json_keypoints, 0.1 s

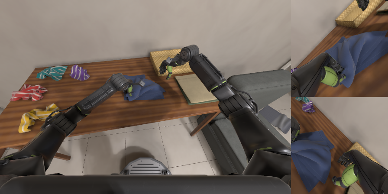R 633 -126 899, -4 7 -100, 87 49 0, 47, tips 15 16 124, 21 77 126, 4 78 125, -12 79 122, -28 80 109. L 549 101 820, -1 -1 -100, -100 2 1, 1, tips 19 -31 124, 21 -48 125, 5 -46 124, -13 -47 122, -28 -49 109. Base. Head 0 52. Camera 99 0 1351, 61 0 -79, 0 -100 0
{"right": {"points": [638.5, -134.4, 1018.5, 604.1, -142.0, 899.0, 662.6, -109.5, 898.8], "thumb": [14.7, 15.7, 124.1], "index": [20.9, 77.3, 125.7], "middle": [4.1, 77.8, 124.9], "ring": [-12.4, 78.7, 121.8], "little": [-27.6, 80.2, 109.2]}, "left": {"points": [549.4, 101.2, 940.0, 538.0, 100.8, 820.1, 559.2, 100.4, 820.0], "thumb": [19.1, -30.7, 123.9], "index": [21.3, -48.0, 124.9], "middle": [4.5, -45.9, 124.3], "ring": [-12.6, -47.3, 121.9], "little": [-28.0, -48.8, 108.8]}, "base": [0.0, 0.0, 0.000], "head": [0.000, 0.906]}

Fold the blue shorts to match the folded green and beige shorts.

{"right": {"points": [632.4, -128.7, 1021.1, 601.2, -144.4, 901.5, 659.0, -110.6, 900.8], "thumb": [14.7, 15.8, 124.5], "index": [20.8, 77.3, 125.8], "middle": [4.0, 77.2, 124.5], "ring": [-12.4, 78.5, 121.7], "little": [-27.6, 80.1, 109.3]}, "left": {"points": [544.8, 101.2, 926.9, 533.9, 100.8, 806.9, 553.9, 100.4, 806.8], "thumb": [21.4, -74.0, 100.9], "index": [17.4, -23.2, 111.0], "middle": [4.9, -35.9, 117.6], "ring": [-12.6, -47.7, 121.8]}, "head": [0.002, 0.905]}
